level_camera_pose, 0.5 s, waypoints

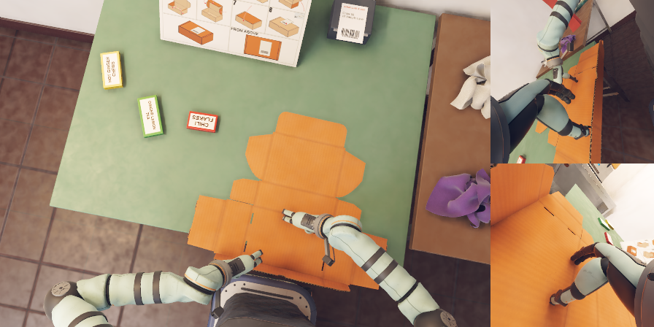R 147 1366 79, -1 100 1, -89 -2 45, 71, tips 14 -3 104, 18 80 105, 4 80 105. L -3 1268 -32, 7 100 4, -88 8 -47, 55, tips 9 -6 105, 18 -74 106, 4 -73 105. Base. Camera 2160, 0 98 18, 100 0 0
R537842270499600501411498545071t500500500i500500500m500500500 L499817242507600504412508453055t500500500i500500500m500500500 B500500500

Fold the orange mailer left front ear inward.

R537844269500600500410500545071t500500501i500500501m501500502 L491817243507600504412508453055t503500500i500499500
